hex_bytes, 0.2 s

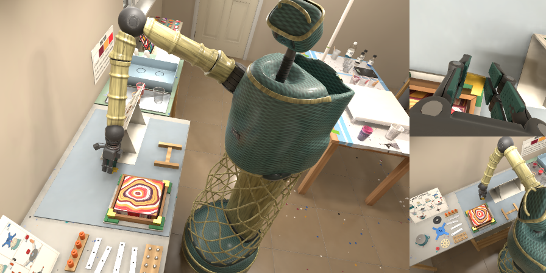R -296 1164 933, -15 99 -8, 21 11 97, 35. Base. Camera 2067, 11 68 72, 99 -16 0

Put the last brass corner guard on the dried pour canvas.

69482B7B783C7D971AC6F800800800
